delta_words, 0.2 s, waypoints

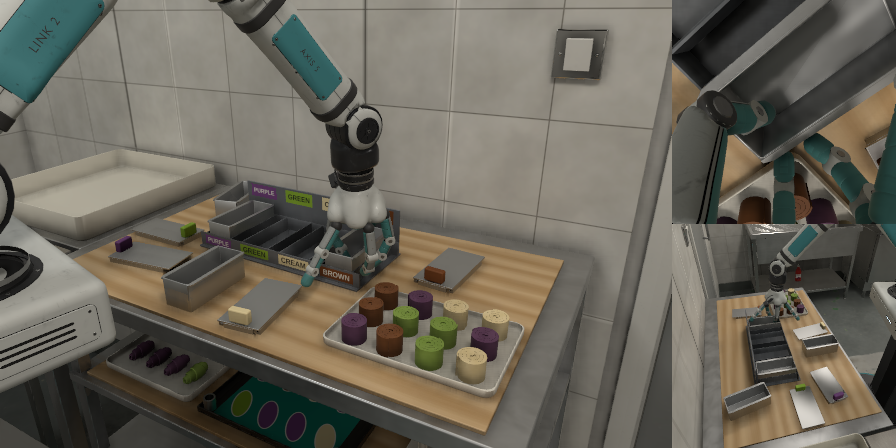R 33 438 877, 3 99 11, 84 3 -54, 34, tips 0 -25 147, 112 -36 130, 15 20 147, -15 20 147, -109 -36 132. Base. Camera 492, -1 39 92, 100 2 0

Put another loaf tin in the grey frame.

R right 0 close 1t500501500i501500500m499500500r500499500l498499498 B500500500
